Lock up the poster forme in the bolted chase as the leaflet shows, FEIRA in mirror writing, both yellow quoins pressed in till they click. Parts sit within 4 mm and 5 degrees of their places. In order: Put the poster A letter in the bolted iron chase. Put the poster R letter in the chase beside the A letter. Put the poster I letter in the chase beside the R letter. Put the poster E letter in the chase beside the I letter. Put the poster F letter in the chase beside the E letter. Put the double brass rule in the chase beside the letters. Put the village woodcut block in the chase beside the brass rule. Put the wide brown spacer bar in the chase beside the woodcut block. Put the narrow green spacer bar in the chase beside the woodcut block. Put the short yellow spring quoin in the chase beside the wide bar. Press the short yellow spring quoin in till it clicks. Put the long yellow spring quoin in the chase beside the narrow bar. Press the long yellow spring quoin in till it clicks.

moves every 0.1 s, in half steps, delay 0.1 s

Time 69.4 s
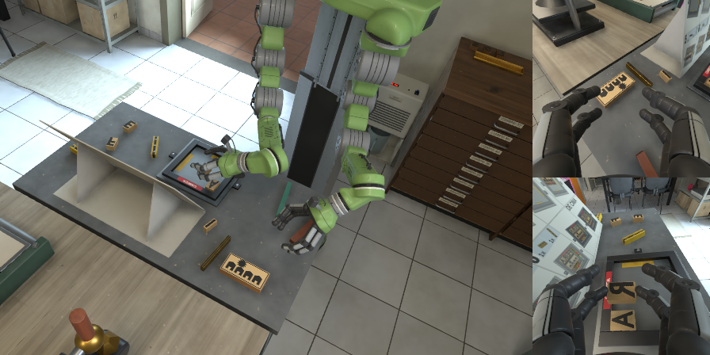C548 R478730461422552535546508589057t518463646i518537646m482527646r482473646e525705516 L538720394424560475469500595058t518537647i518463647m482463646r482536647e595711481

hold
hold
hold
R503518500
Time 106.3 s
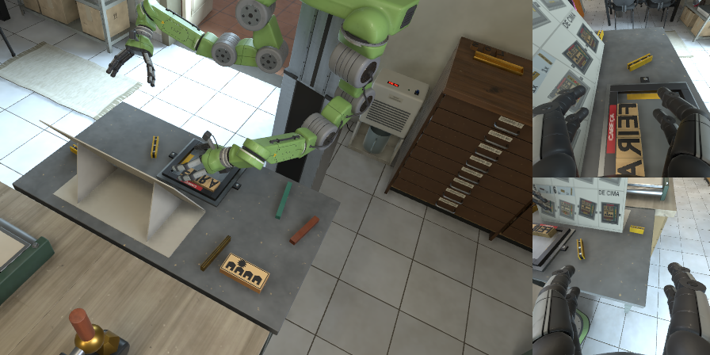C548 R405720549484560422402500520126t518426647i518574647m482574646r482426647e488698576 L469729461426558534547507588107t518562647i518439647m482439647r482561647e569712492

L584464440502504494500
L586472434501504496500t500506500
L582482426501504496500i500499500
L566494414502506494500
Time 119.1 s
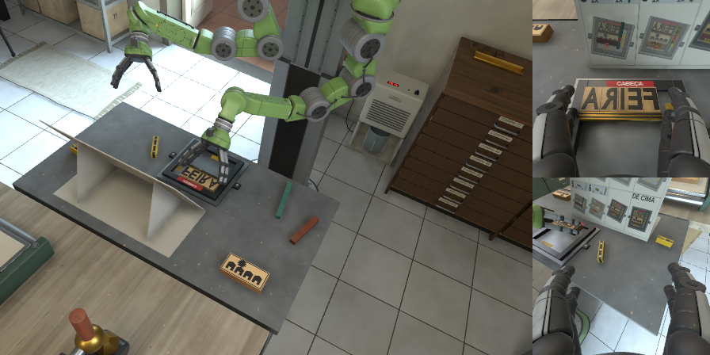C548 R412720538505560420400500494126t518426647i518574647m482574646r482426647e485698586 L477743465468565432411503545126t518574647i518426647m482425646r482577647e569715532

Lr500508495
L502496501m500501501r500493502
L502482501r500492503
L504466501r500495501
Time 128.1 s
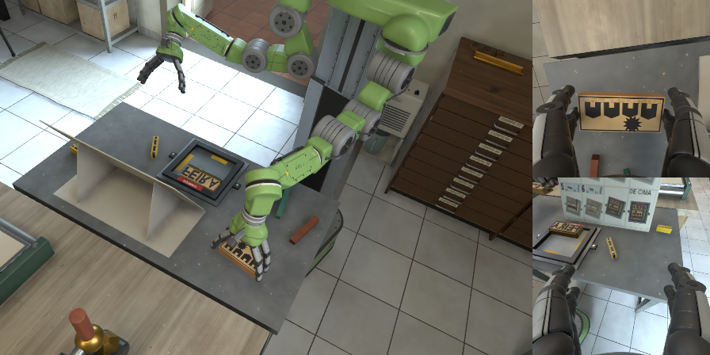C548 R433720544485560422402500519126t518426647i518574647m482574646r482426647e515698572 L509730383488598485421500561126t518574647i518426647m482431648r482569648e567679450

L472446546498544503500e496492517
L472448549498546503500e494492515
L473452552499548504500e495492514
L475454553499550504500
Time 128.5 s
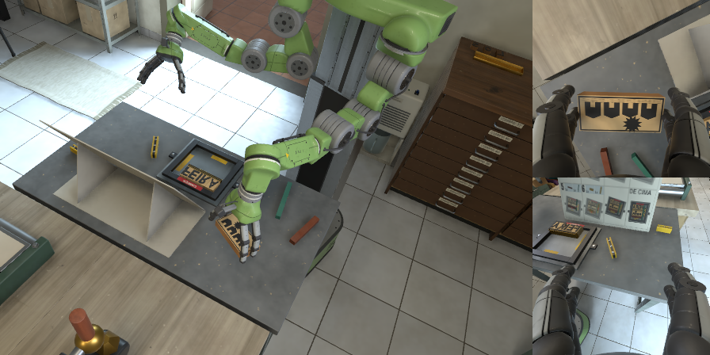C548 R433720544485560422402500519126t518426647i518574647m482574646r482426647e515698572 L503719393481597487445500583126t518574647i518426647m482431648r482569648e567678454

L475460556499550504500
L477464557501548506500
L480468559501548506500
L484474560502548504500
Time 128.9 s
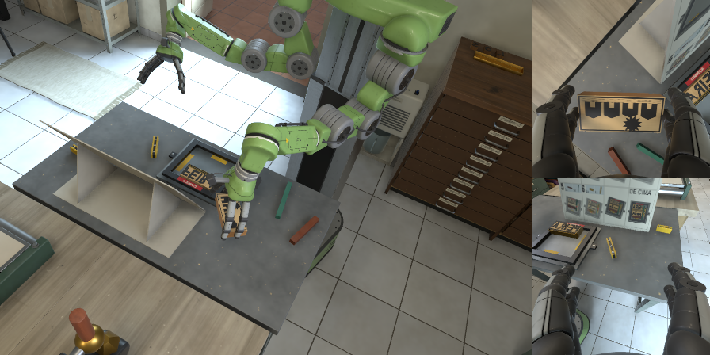C548 R433720544485560422402500519126t518426647i518574647m482574646r482426647e515698572 L497711405474596494477500597126t518574647i518426647m482431648r482569648e566676458

L485476563502550504500
L485482563502550504500
L486488564502548504500
L486494564503548502500
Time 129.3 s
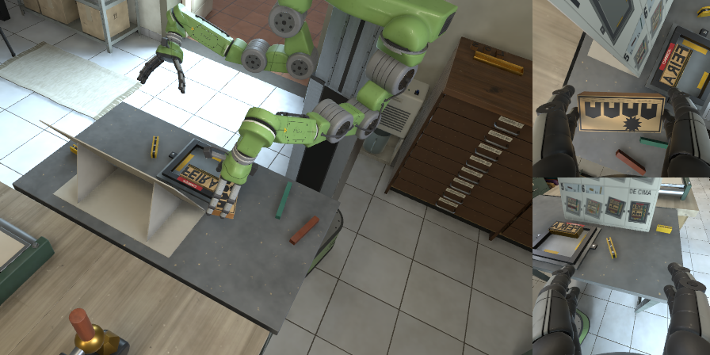C548 R433720544485560422402500519126t518426647i518574647m482574646r482426647e515698572 L493706418471596505513499599126t518574647i518426647m482431648r482569648e566675462

L486500564502548501500e488500514
L484506564502550501500e484504513
L480512562503550500500e482502512
L478518558501548498500e477500511
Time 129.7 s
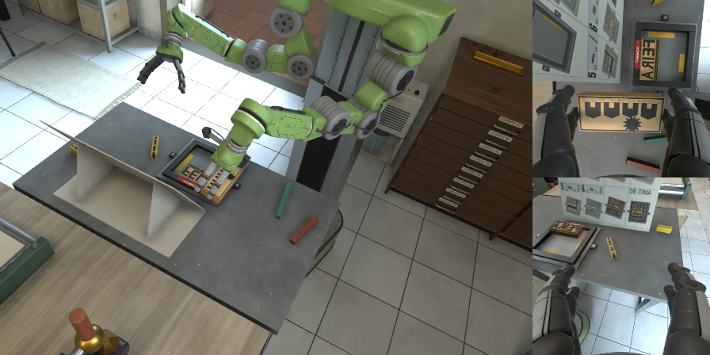C548 R433720544485560422402500519126t518426647i518574647m482574646r482426647e515698572 L490707432473595515548499588126t518574647i518426647m482431648r482569648e564675466

Re498498499 L477524557501548498500e473506510
L478528555501548498500
L481530555498548499500
L482534556498548499500
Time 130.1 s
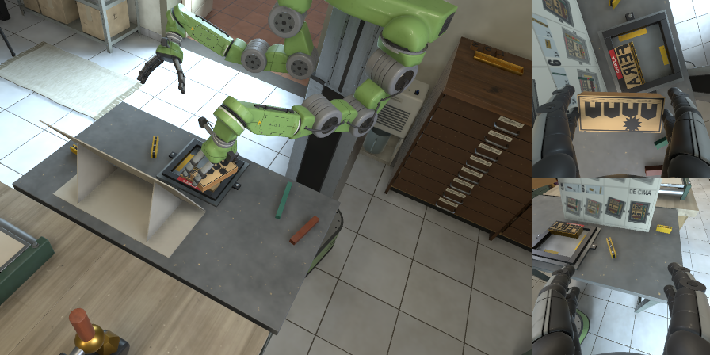C548 R433720544485560422402500519126t518426647i518574647m482574646r482426647e515698572 L485713444482595524575498566126t518574647i518426647m482431648r482569648e559676468

L485534553497548498500
L489534554497548498500
L492532553496548499500
L496532554496548499500
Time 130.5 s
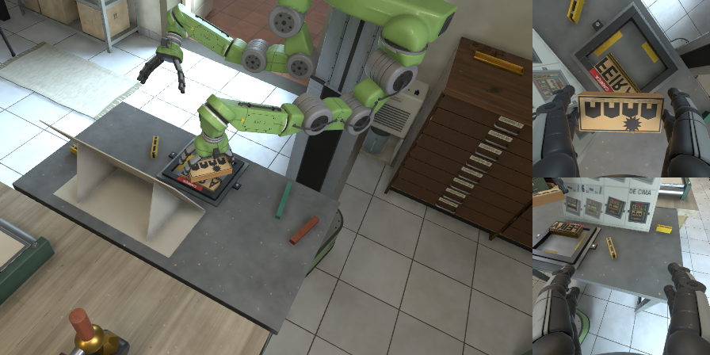C548 R433720544485560422402500519126t518426647i518574647m482574646r482426647e515698572 L481720456493596526594498535126t518574647i518426647m482431648r482569648e554678472

L499532553494546498500
L502530553494546498500e486508530
L506528551493548500500e491508530
L508526550494548501500e495512531
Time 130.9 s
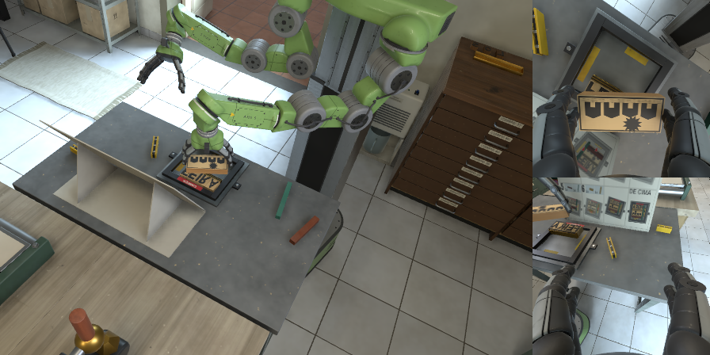C548 R433720544485560422402500519126t518426647i518574647m482574646r482426647e515698572 L481728467503597523600497501126t518574647i518426647m482431648r482569648e551681478

Re497504500 L511524550494546501500e501510533
L512516545494542501500e502508528
Re497504500 L514512539496538499500e506504526
Re497504500 L514506529497530500500e505498521
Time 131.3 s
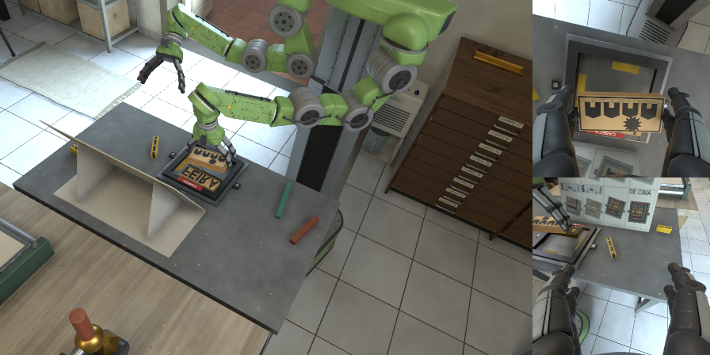C548 R433720544485560422402500519126t518426647i518574647m482574646r482426647e515698572 L483733477508598517595497468126t518574647i518426647m482431648r482569648e551684485

L511502523499522502500
L508500513500512500500
hold
L503498500
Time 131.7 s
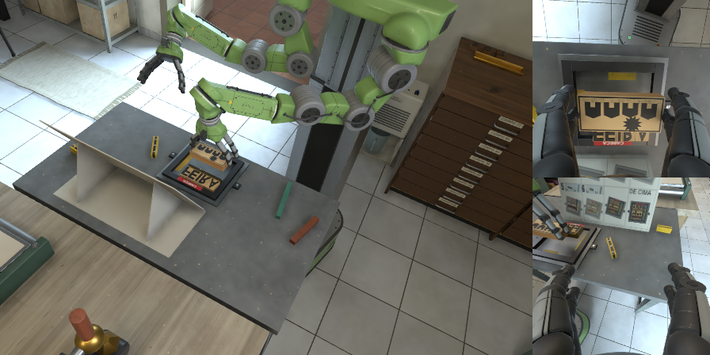C548 R433720544485560422402500519126t518426647i518574647m482574646r482426647e515698572 L484733481510598514589497455126t518574647i518426647m482431648r482569648e553684488

hold
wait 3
L504496498
hold
L503496500499500502500
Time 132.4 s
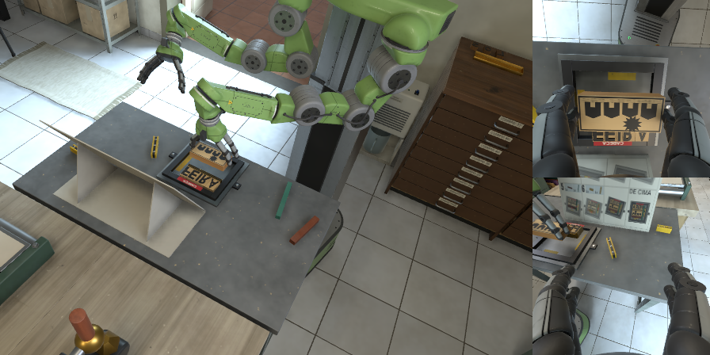C548 R433720544485560422402500519126t518426647i518574647m482574646r482426647e515698572 L485733480511598515589497455126t518574647i518426647m482431648r482569648e552684488

hold
hold
L503516500
L503532500501500498500
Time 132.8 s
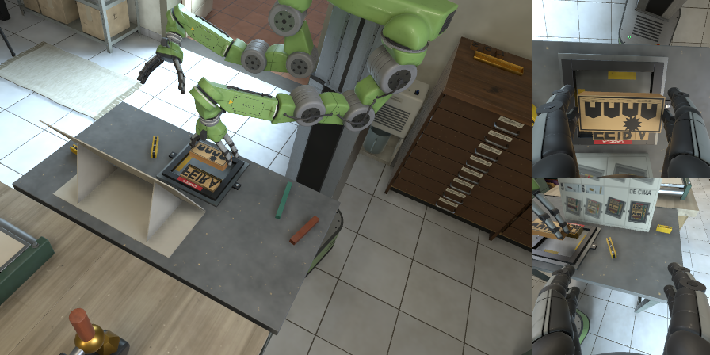C548 R433720544485560422402500519126t518426647i518574647m482574646r482426647e515698572 L484733480510598514589497455126t518574647i518426647m482431648r482569648e553685488

L503540500
L501536498
L503530500
L503520500
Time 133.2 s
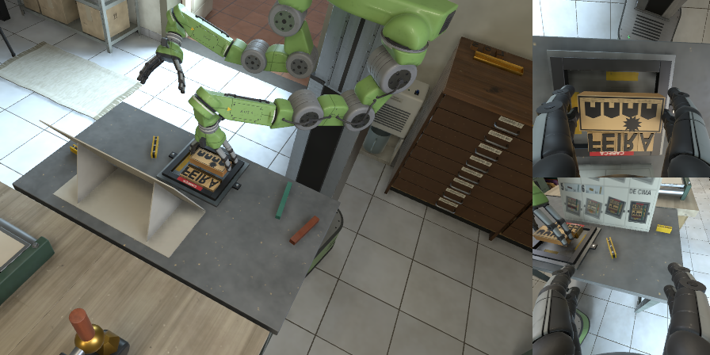C548 R433720544485560422402500519126t518426647i518574647m482574646r482426647e515698572 L484741480511598515589496455126t518574647i518426647m482431648r482569648e552689488

L506512495
L507506490
L506502492
hold
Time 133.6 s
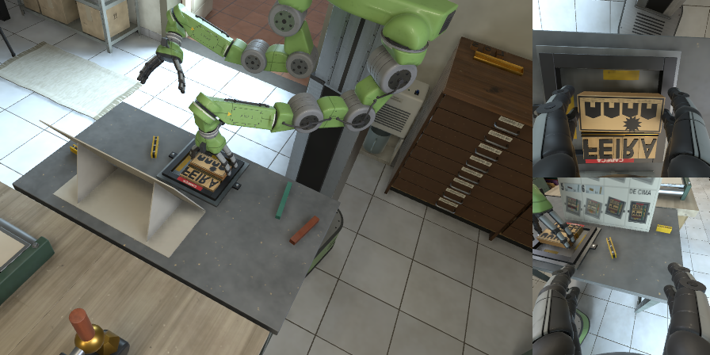C548 R433720544485560422402500519126t518426647i518574647m482574646r482426647e515698572 L485745479511598515589497455126t518574647i518426647m482430648r482569648e553691488

L504500498
hold
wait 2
Lm500495499r500503500
Lm500497500r500501501
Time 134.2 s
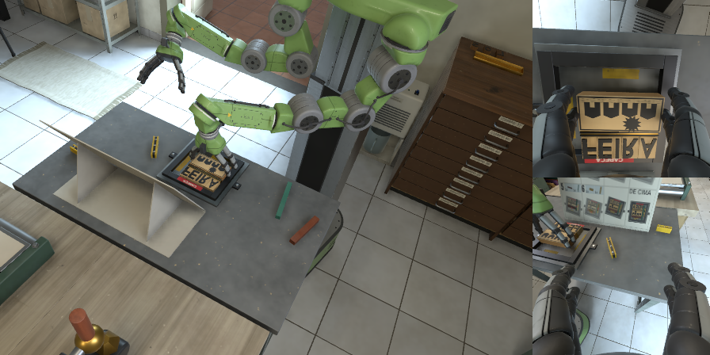C548 R433720544485560422402500519126t518426647i518574647m482574646r482426647e515698572 L485745479511598515589497455126t518574647i518426647m482430647r482568648e553691487

hold
Lm500498500r500501501
Lm500497499r500504499
Lr500508497
Lm500499500r500509496
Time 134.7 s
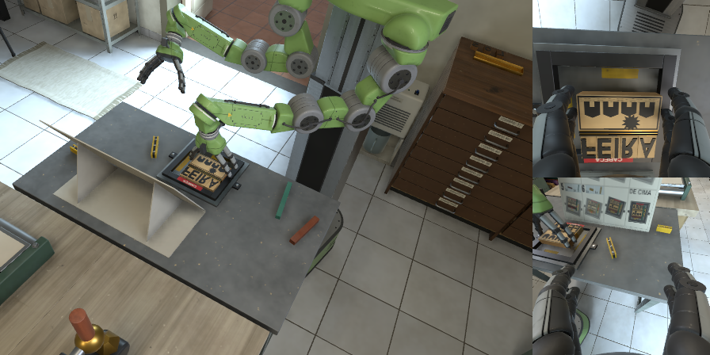C548 R433720544485560422402500519126t518426647i518574647m482574646r482426647e515698572 L485745478511598515589497455126t518574647i518426647m482424646r482573648e553691487

Lm500501500r500503498
Lm500501500
Lr500498500
Lr500499500
hold
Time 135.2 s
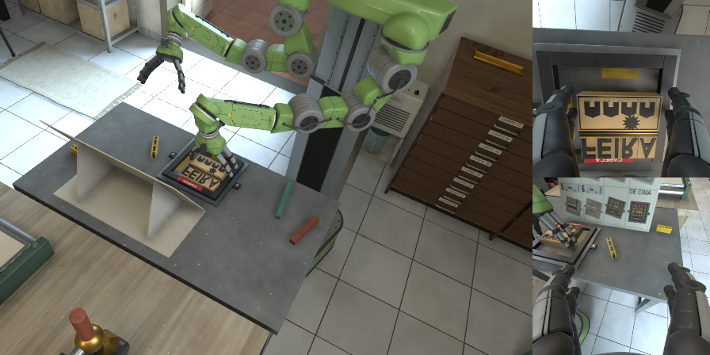C548 R433720544485560422402500519126t518426647i518574647m482574646r482426647e515698572 L485745478511598515589497455126t518574647i518426647m482424646r482576646e553691487

R504498498 L503496500
R510498483500496500500 L503482500
R514498463500494500500e503512492 L504466498500498500500
R521500443500490500500e502524487 L510456490503490500500
R528502426500486500500e502530484 L516458477506480499500
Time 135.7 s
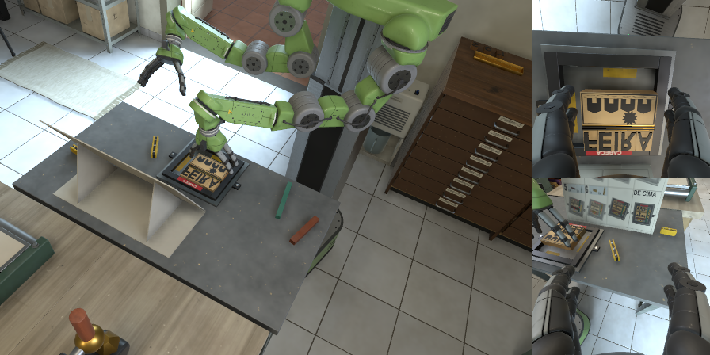C548 R434720539487561421401500516126t518426647i518574647m482574646r482426647e515699571 L485740478511598515590497456126t518574647i518426647m482424646r482576646e553689487

R534500407500482500500 L523472460508466499500
R539502393500480500500 L530488448510456497500
R543502388499478502500 L540496437511450498500
R547504386499478502500 L549500432513446499500
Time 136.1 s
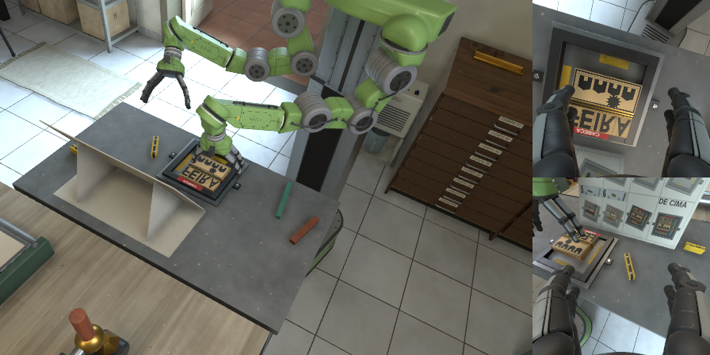C548 R441721518498561421400500503126t518426647i518574647m482574646r482426647e517704567 L490736469507597523598497482126t518574647i518426647m482424646r482576646e556685482

R552504389500478500500 L557500430514444500500
R556504393500478500500 L563498429516444502500
R561506394497480500500e500502486 L571496428517444504500e564512472
R566508397497480500500 L577492427517444507500e568516477
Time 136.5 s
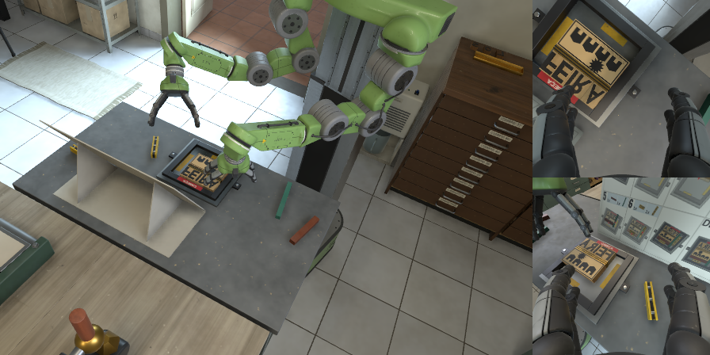C548 R452722494511561422401500487126t518426647i518574647m482574646r482426647e517705562 L501735454494594534597498523126t518574647i518426647m482424646r482576646e568685475

R573510400500480500500e502502487 L583488424517444507500e570520481
R578512404500480500500e505498486 L588486425516444509500e569524485
R582512409497482500500 L592484426515446510500
R586512414497482500500 L594482427515446513500
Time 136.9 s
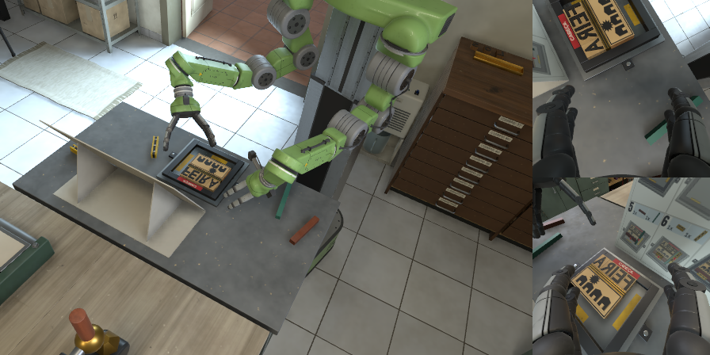C548 R470725470523561424404500471126t518426647i518574647m482574646r482426647e520705557 L520732436469587538577499564126t518574647i518426647m482424646r482576646e587690472

R591512417497480500500 L595480428514446515500
R593512421500480500500 L595480428512446514500
R595512428500482500500 L595480428510446514500
R599512430498482499500 L597482429507444517500
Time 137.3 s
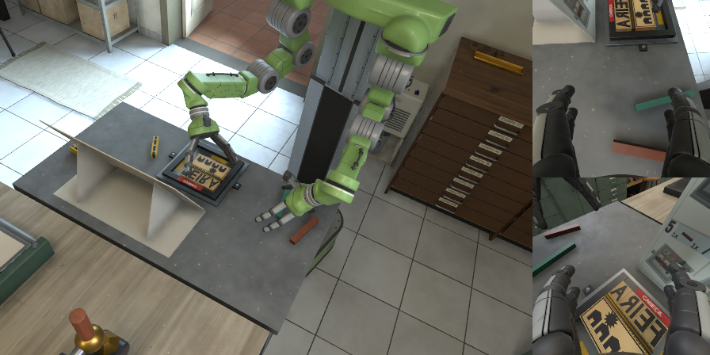C548 R487727455532561428409500459126t518426647i518574647m482574646r482426647e521706553 L537728422449580530549499587126t518574647i518426647m482424646r482576646e597692473

R602510435497480500500 L599482430504444518500
R606512440497480500500 L597480432504446518500
R609510447498482499500 L596480433502446518500
R611512451498482499500 L596480433499444519500
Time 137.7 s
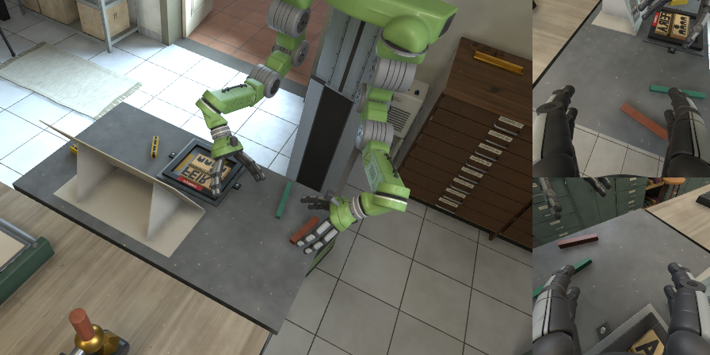C548 R509730441542561433415500447126t518426647i518574647m482574646r482426647e523707548 L557724406430571508511499599126t518574647i518426647m482424646r482576646e607696475

R611508454498480499500 L587482439497450515500
R613510455498480499500 L576484448495456514500
R612510457498482499500 L558488460495466511500
R611510461498482499500 L541492473497474508500
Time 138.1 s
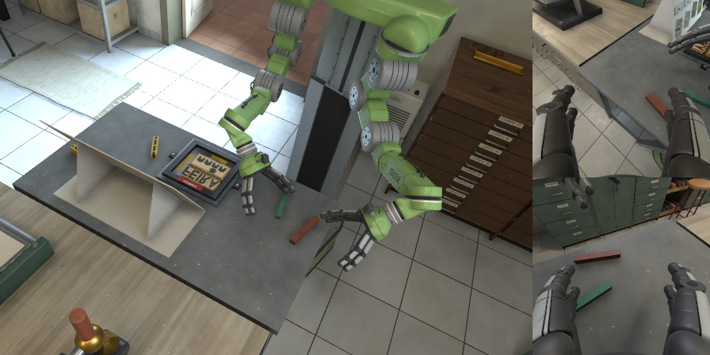C548 R533732431552560439424500436126t518426647i518574647m482574646r482426647e526708542 L575720392424562481476500597126t518574647i518426647m482424646r482576646e613698478

R602506467498484499500 L521494488
R589504472498486499500
R568504480498490499500
R549502486498492499500
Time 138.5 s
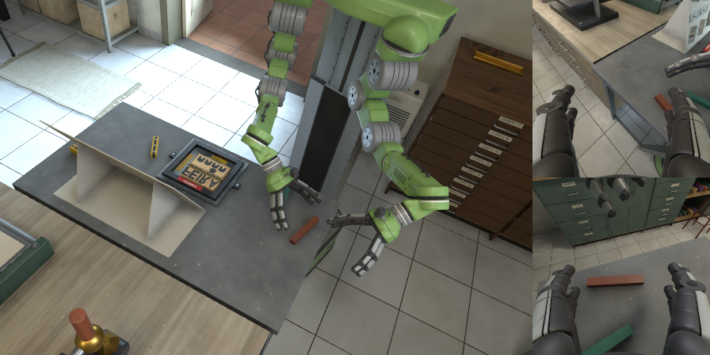C548 R554734424558560445431500427126t518426647i518574647m482574646r482426647e530707534 L579720389424560474468500595126t518574647i518426647m482424646r482576646e614699479

R526502494
hold
hold
hold
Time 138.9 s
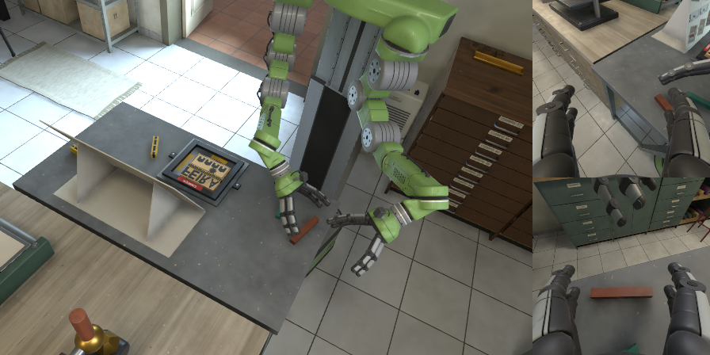C548 R559735422560559446433500426126t518426647i518574647m482574646r482426647e532707532 L579720389424560474468500595126t518574647i518426647m482424646r482576646e614699479

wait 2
R498498503 L498498503
Le502558487
R498498503 L498498503
hold
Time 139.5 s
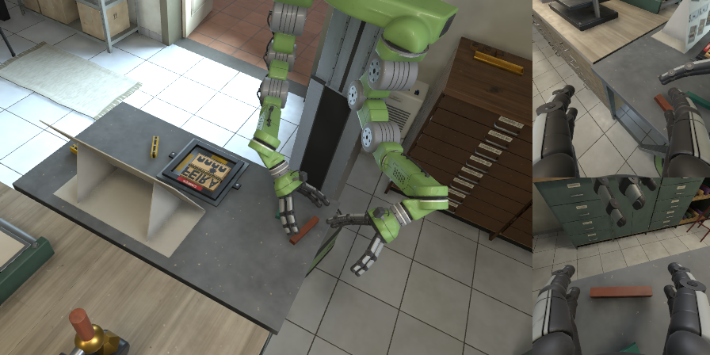C548 R559735422560559446433500426126t518426647i518574647m482574646r482426647e532707532 L578720389424560474468500595126t518574647i518426647m482424646r482576646e614699479

L499498504
hold
R502508501
R507522500
R511536498
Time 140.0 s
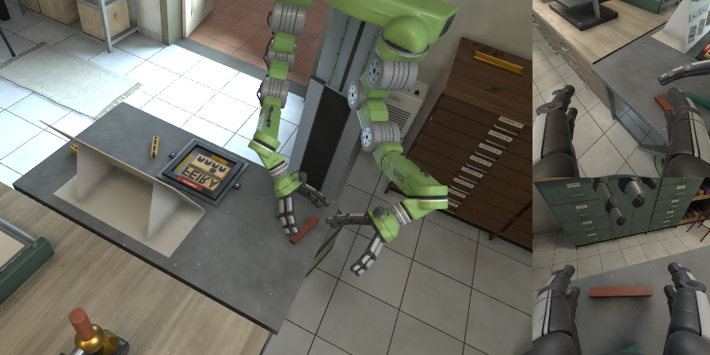C548 R559736422560559446433500426126t518426647i518574647m482574646r482426647e532707532 L578720389424560474468500595126t518574647i518426647m482424646r482576646e614699480

R511540495
R511538495
R509532494
R505522496
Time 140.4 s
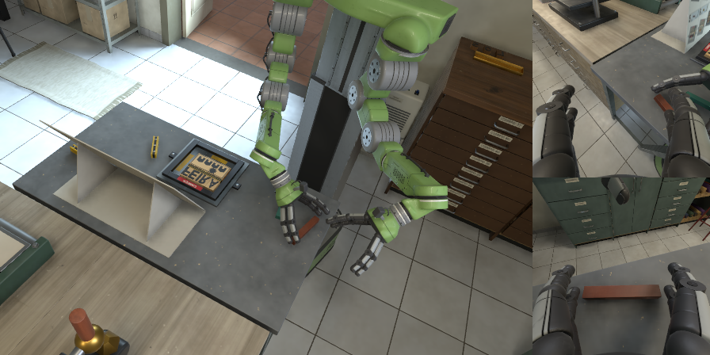C548 R562744420560559446433500425126t518426647i518574647m482574646r482426647e532709531 L578720389424560474468500595126t518574647i518426647m482424646r482576646e614699480

R502508501
hold
hold
hold
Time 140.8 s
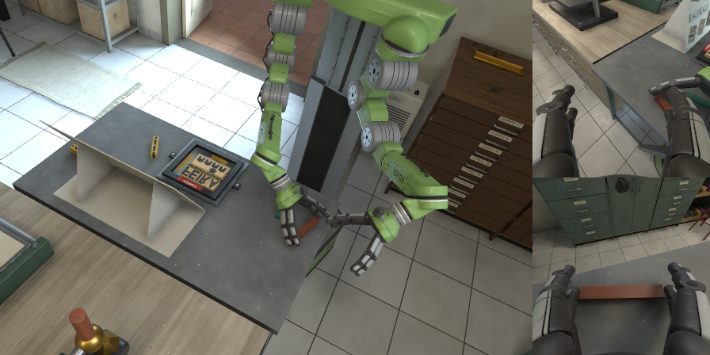C548 R562746420560559446433500426126t518426647i518574647m482574646r482426647e532710531 L578720389424560474468500595126t518574647i518426647m482424646r482576646e614699480

Rm500495501r500502500
Rm500481505r500516504
Rm500477506r500523506
Rm500477505r500523505
Rm500477504r500523505
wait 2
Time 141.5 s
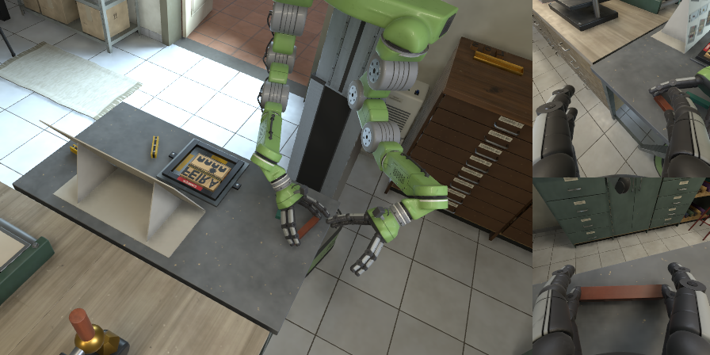C548 R562746420560559446433500426126t518426647i518574647m482568648r482431648e532710531 L578720389424560474468500595126t518574647i518426647m482424646r482576646e614699480

hold
hold
R500484503
R500468503
R499452502
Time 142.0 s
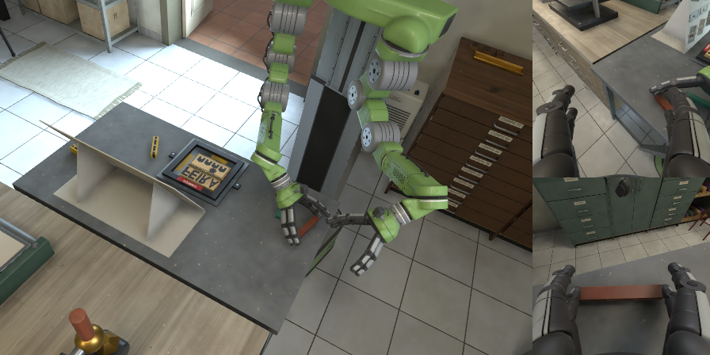C548 R562745420560559446433500426126t518426647i518574647m482568648r482431648e532710531 L578720389424560474468500595126t518574647i518426647m482424646r482576646e614699480

R499446502
R500444503
R500450503
R500468503
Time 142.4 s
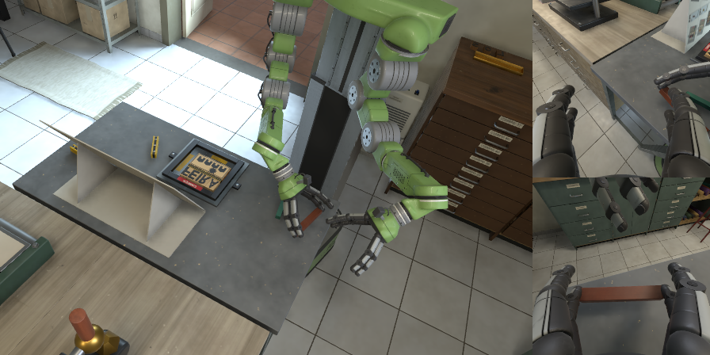C548 R562734420560559446433500426126t518426647i518574647m482568648r482431648e532707530 L578720389424560474468500595126t518574647i518426647m482424646r482576646e614699480

hold
hold
hold
B499498501
B496493503
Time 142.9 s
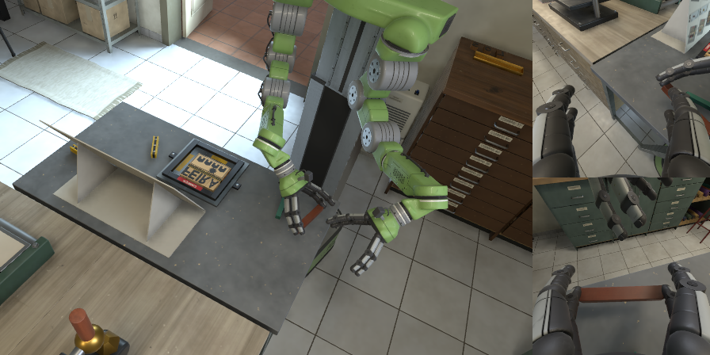C548 R562731420560559446433500426126t518426647i518574647m482568648r482430648e532705530 L578720389424560474468500595126t518574647i518426647m482424646r482576646e614699480

B491485505
B486477508
R497494510498500499500 B482469511
B479462514
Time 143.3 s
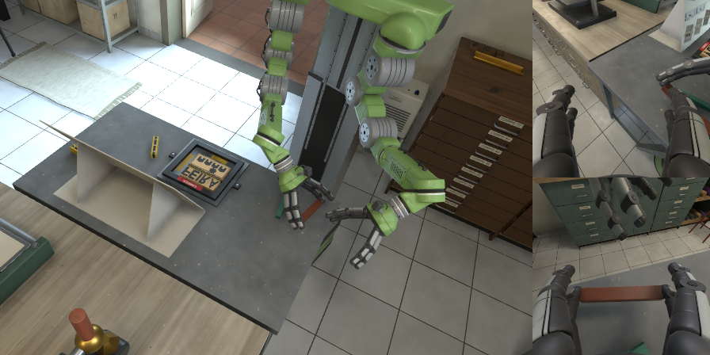C548 R562732427561559447435500424126t518426647i518574647m482568648r482430648e531705536 L579720397425560473466500594126t518574647i518426647m482424646r482576646e613699487

B475456516
L499500502500498500500 B472451519
B469446520
L500498503 B467442521
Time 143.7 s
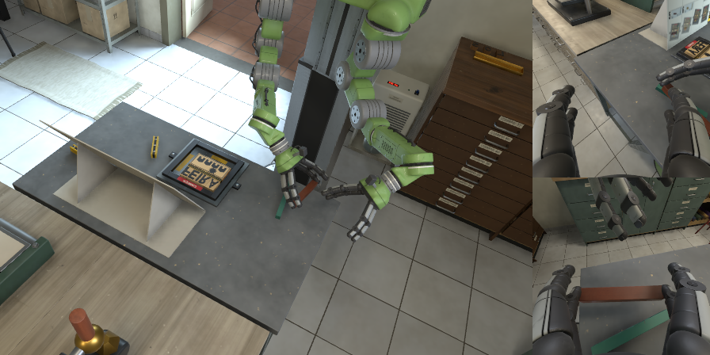C548 R560731447564559450439500421126t518426647i518574647m482569648r482430648e524705552 L579720418426560469461500592126t518574647i518426647m482424646r482576646e609699508

B466440522
B465438523
R498498503 B465438523
B465439523
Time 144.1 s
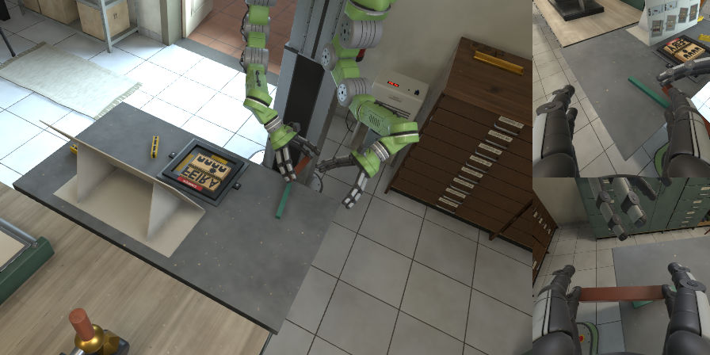C548 R557731474567559455444500417126t518426647i518574647m482569648r482430648e514705576 L577719446429560464455500589126t518574647i518426647m482424646r482576646e601700536

B467441522
B468444521
B470447519
B473452517
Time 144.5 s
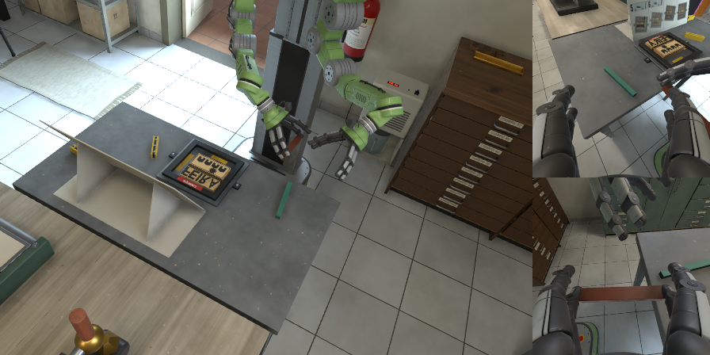C548 R552731499570559459449500414126t518426647i518574647m482569648r482430648e502705598 L574720472431560459449500586126t518574647i518426647m482424646r482576646e592700564

B476458516
B480465514
B484472510
B488479507
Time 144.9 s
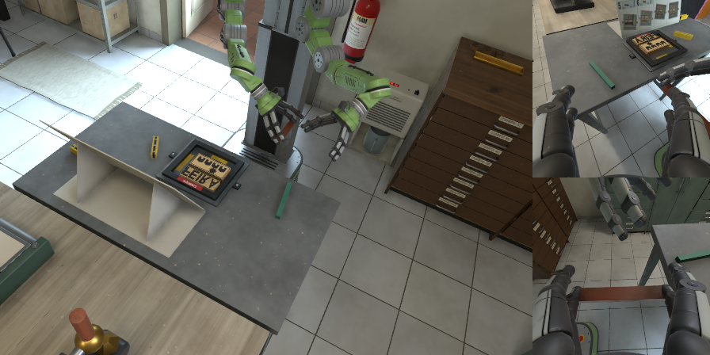C548 R547731516571559462453500412126t518426647i518574647m482569648r482430648e493705613 L570719490433560456445500584126t518574647i518426647m482424646r482576646e584700584

B493488505
hold
hold
hold
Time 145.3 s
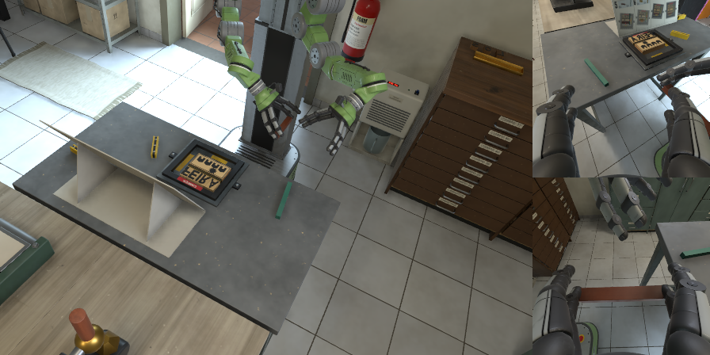C548 R546731520572559463454500411126t518426647i518574647m482569648r482430648e490705619 L569719495434560455444500583126t518574647i518426647m482424646r482576646e582700591

hold
hold
hold
hold
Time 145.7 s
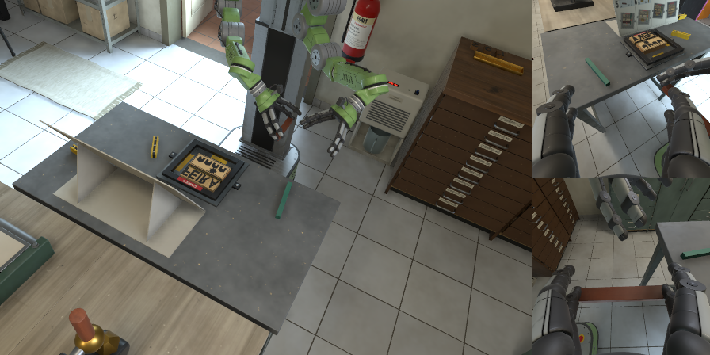C548 R546731520572559463454500411126t518426647i518574647m482569648r482430648e490705619 L570720494433560456444500583126t518574647i518426647m482424646r482576646e582700591

hold
hold
hold
R498498503
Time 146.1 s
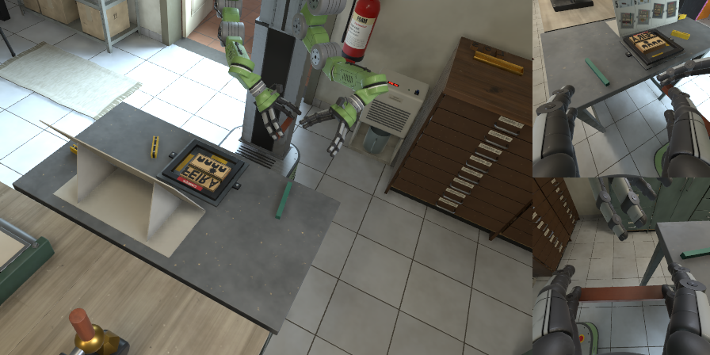C548 R546731520572559463454500411126t518426647i518574647m482569648r482430648e490705619 L570720494433560456444500583126t518574647i518426647m482424646r482576646e582700591

R488498499500506500500
R480496493500514500500
R472496485500522500500
R465496480501528498500
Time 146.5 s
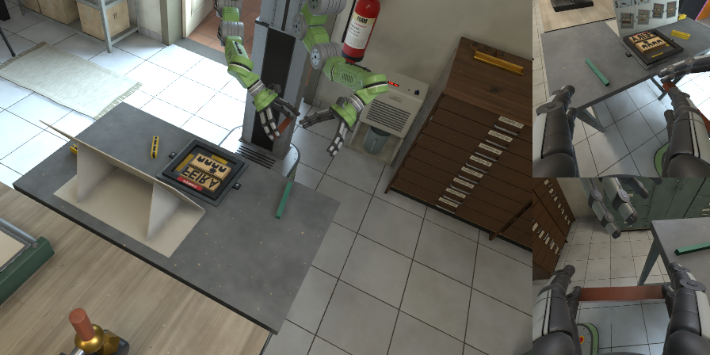C548 R544731518569559458448500414126t518426647i518574647m482568648r482430648e490706620 L570720494434560456445500583126t518574647i518426647m482424646r482576646e582700591

R456498476501534498500
R449498471501540498500
R443498469500544500500
R440496467500546500500
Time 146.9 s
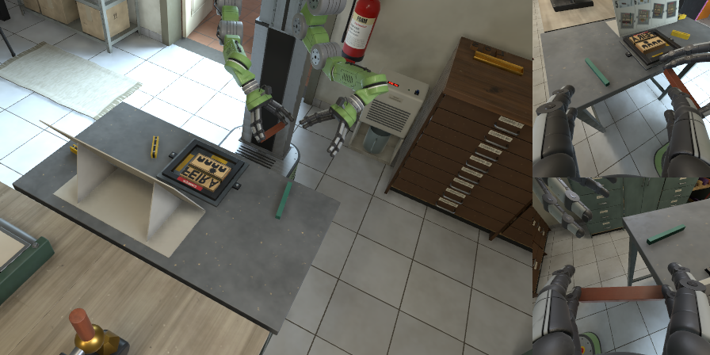C548 R534731512557559443428502431126t518426647i518574647m482569648r482430648e488707623 L570720494433560456445500583126t518574647i518426647m482424646r482576646e582700591

R438496466501548498500
R439496464500548497500
R439498464498550499500
R438496466500550500500
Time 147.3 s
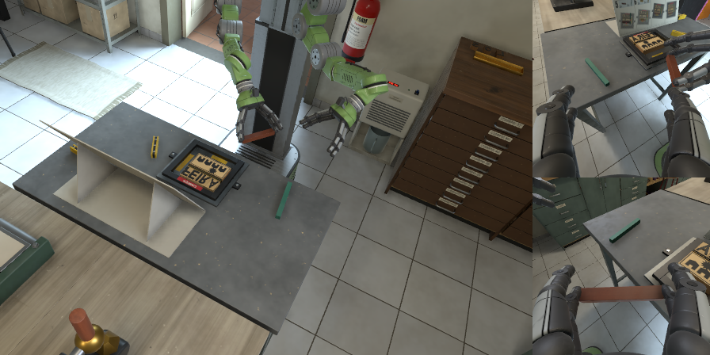C548 R520731503535559427409504459126t518426647i518574647m482569648r482430648e488707625 L570720494433560456444500583126t518574647i518426647m482424646r482576646e582700591

R440494467500548500500
R440496467498548499500
R441496466498548499500
R439498464501548498500
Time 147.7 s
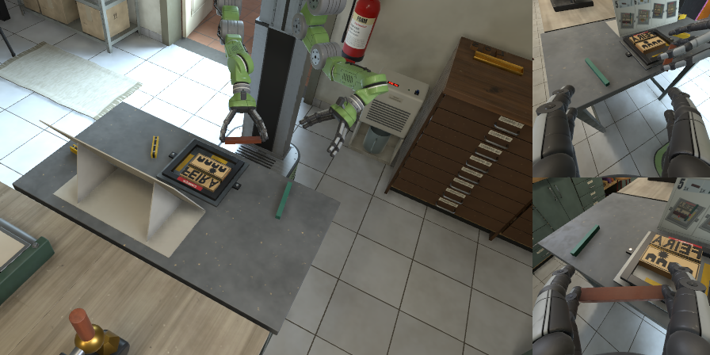C548 R506730496509559420400505492126t518426647i518574647m482569648r482430648e489706622 L570720494434560456444500583126t518574647i518426647m482424646r482576646e582700591

R439498464501548498500
R440496467498548499500
R446496472498544499500
R454496475500538500500
